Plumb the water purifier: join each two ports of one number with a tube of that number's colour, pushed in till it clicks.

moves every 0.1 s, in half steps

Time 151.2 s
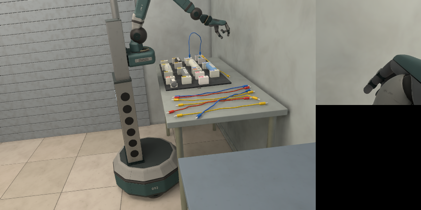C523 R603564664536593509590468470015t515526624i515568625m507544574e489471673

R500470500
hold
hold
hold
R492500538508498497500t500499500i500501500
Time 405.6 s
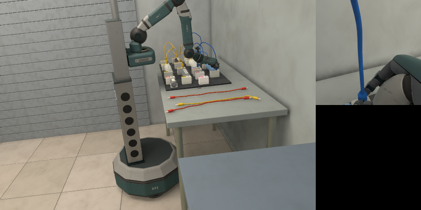C523 R593623688547573549578491437005t518533624i516562626m507545563e531502678

Rt498492500i499508499
Rt498496500i499504499m500499507
Rt498499500m500500506
Ri500499500m500500506
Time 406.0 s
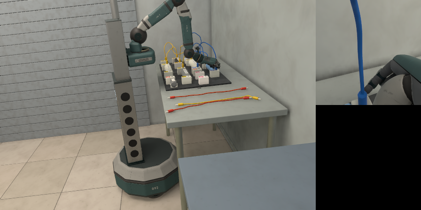C523 R593623688548573549578491437015t516526624i515568625m507544570e531502678

Rm500499503
Rm499500502
Rm499500502
hold
Rm500500501
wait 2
R489490482498502500500
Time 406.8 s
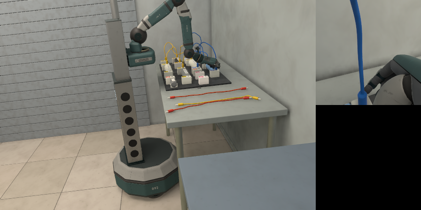C523 R593623687548573549577491437015t515526624i515568625m506543574e531502678

R483482458492504499500i500501500
R496482428474498500500
R521490403456492503500
R535496391444488505500
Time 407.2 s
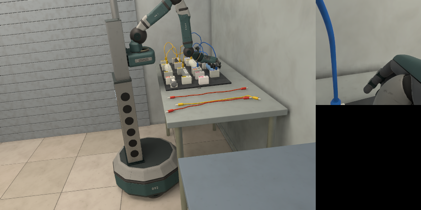C523 R593621674547581536578481441015t515526624i515569625m506543574e529499671

R539496388442486505500i500499500
R537496389442484507500
R537496389443484511500
R536498387445484513500
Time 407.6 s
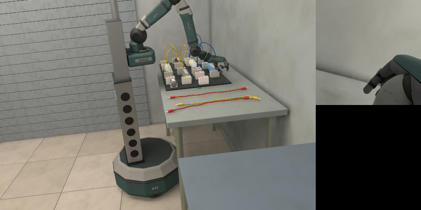C523 R601620651539592506585466461015t515526624i516568625m506543574e527499662

R535498389445482513500
R535500391445482513500
R535500391446480515500
R535502391446480517500
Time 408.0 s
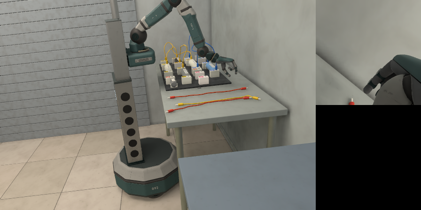C523 R608620628532592475592464486015t515526624i516568625m506543574e528503654

R533506391446480519500
R533510393448480518500
R533514393449480520500
R530522398451480520500
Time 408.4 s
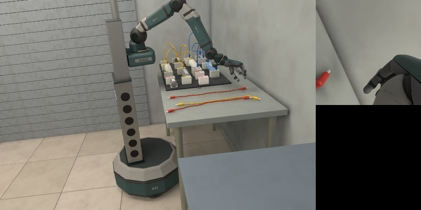C523 R615622605525581447597477511015t515526624i516568625m506543574e530510646

R529530402453480520500
R526538411456482519500
R525544419460484519500
R521546430466486516500
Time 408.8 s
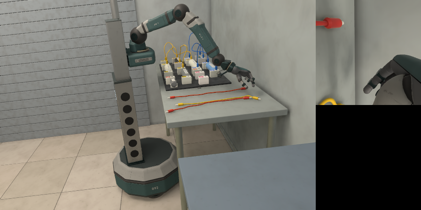C523 R621629585523565428596497528015t515526624i516568625m506543574e533523639

R517540441472488513500
R511524466483492509500
R504508487
hold
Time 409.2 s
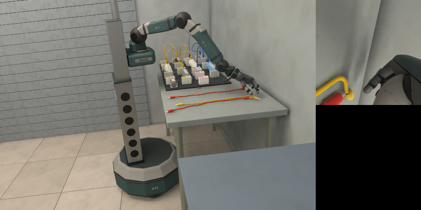C523 R623634577524557421594508533015t515526624i516568625m506543574e534532635

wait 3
R500500502
hold
R502500502
hold
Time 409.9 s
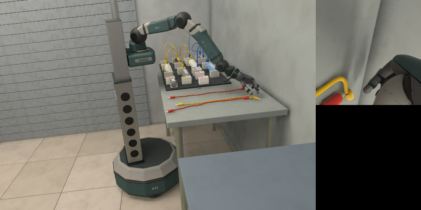C523 R623634577524557421594507533015t515526624i516568625m506543574e534532636

hold
hold
R500516498498500498500
R499532496496498499500
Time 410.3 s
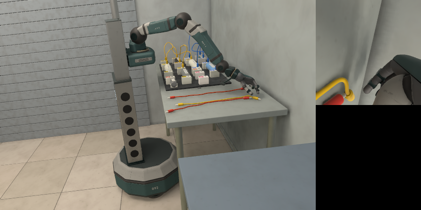C523 R624636577524556421594507534015t515526624i516568625m506543574e535533635

R499538496496498499500
R499528496498500498500
R491516493
R488506490500502500500t500503500i500497500
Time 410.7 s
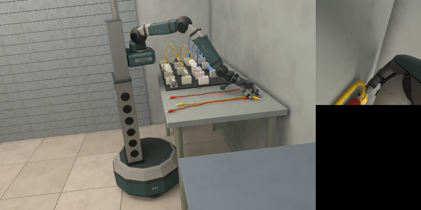C523 R623641576524554420594507533015t515526624i516568625m506543574e535539634

R491502491i500497499
R497504496t500507498i500493498m500500497
Rt501510498i501491498
R500502500m500500497
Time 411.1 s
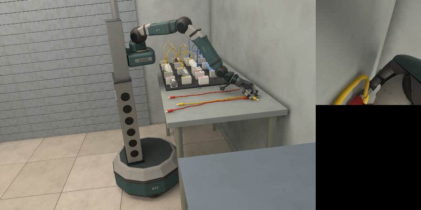C523 R622641575524554420594507533003t515534623i516561624m506543571e535539634

Rt501505499i501495499m500500497
Rt500502500i500497500m500500497
R500502500t500499500i499500500m500500497
Ri499499500m500500497
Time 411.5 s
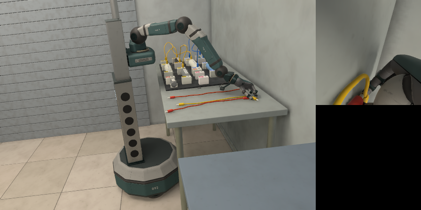C523 R622641575524554420594507533004t515533623i516561624m506543568e535539634

Rt501501500m500501498
Rt501502500i500498500
hold
Rt501503499i500497499
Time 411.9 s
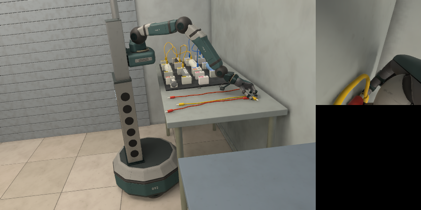C523 R622641575524554420594507533004t515533623i516561625m506544566e535539634

Rt501504499i501496499
Rt501505499i501495499m500500499
Rm500500498
Rt502506499i501494498m500501498
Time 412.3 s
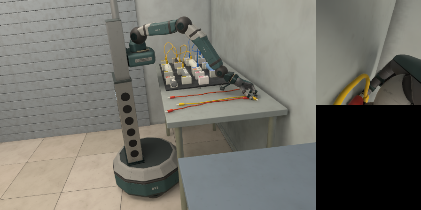C523 R622641575524554420594507533003t515534623i516560625m506544565e535539634

R500500500t502507498i501493497
R498484500t502512496i502488495m500500499
R499460504t502511496i502490496m500500499
R497426517501496506500t501507498i501494498
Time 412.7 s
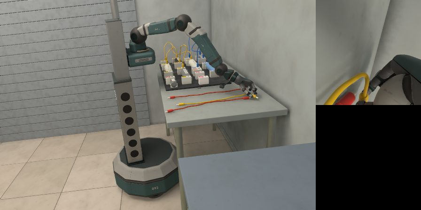C523 R622636575524555420594507533002t516535623i516559624m506545563e535536634

R493400534502492514500t500504499i500497499
R487384547504490522500i500495499
R484378551504488524500t501506498i501493498
R483376557504486528500t501508498i501491498
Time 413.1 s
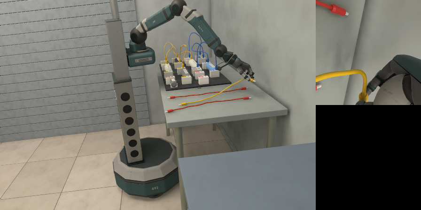C523 R619613585522559422589520540003t516535623i516560624m506545563e529514640

R482378564505484532500t501510497i502490497
R479384570506480538500t501512496i502488496
R480392576507476541500t501513496i502487495
R479406582508472547500
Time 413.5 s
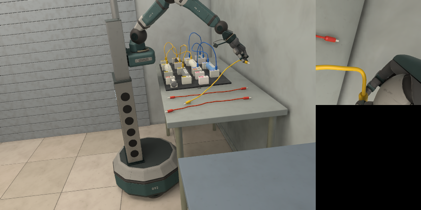C523 R615591600517567427574540554002t516535623i516559624m506545563e520496650

R479420584508470551500t501513496i502486495
R477438585508468551500
R473450585508468551500
R464462589510466551500
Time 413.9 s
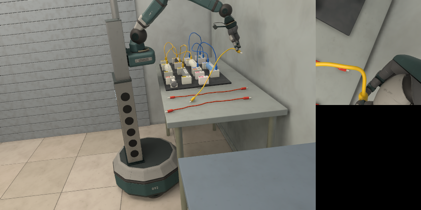C523 R609579618507575434543557570002t516535623i516559624m506545563e518491657

R452474593510466551500
R436490595510464549500
R423502598509466545500
R410516596509468541500
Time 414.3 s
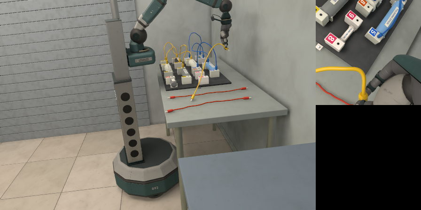C523 R595578637498580440505560580002t516535623i516559624m506545563e518489663

R404524593508470537500
R401532589508470535500
R401534587507468533500
R400534585507466533500
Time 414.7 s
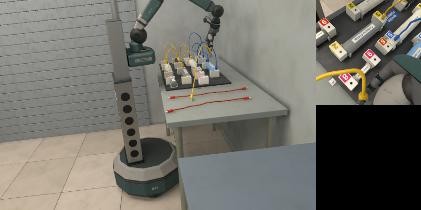C523 R575584656493582443474554580002t516535623i516559624m506545563e513484670

R400532583507466533500
R400534583505464534500t500513496
R400534583505462534500
R400534583505458534500
